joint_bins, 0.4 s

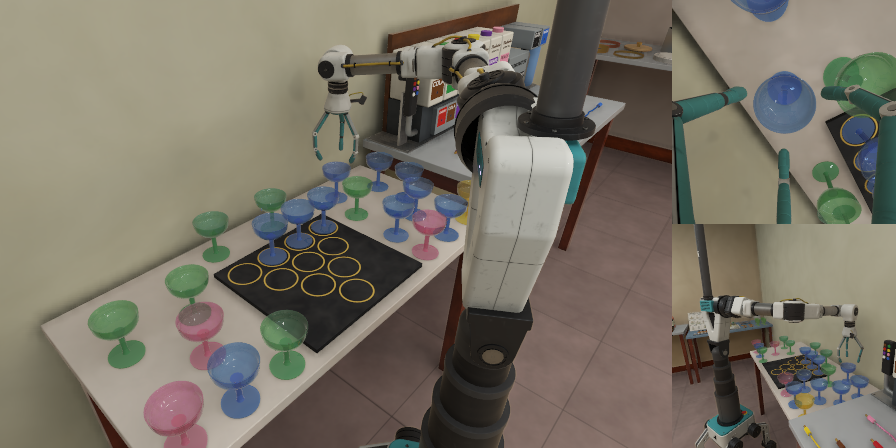R joints 65 87 -70 81 89 -82 -97, 422 -730 159, 0 0 -100, -1 100 0, 99, tips 0 -56 200, 48 28 200, -49 28 200. Torso joints 345. Base. Camera 137 583 771, 18 -82 -55, -98 -22 0

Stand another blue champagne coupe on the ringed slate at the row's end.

125 127 126 128 128 132 129 155 128 124 128 132 130 128 124 130 128 128 128 128 128
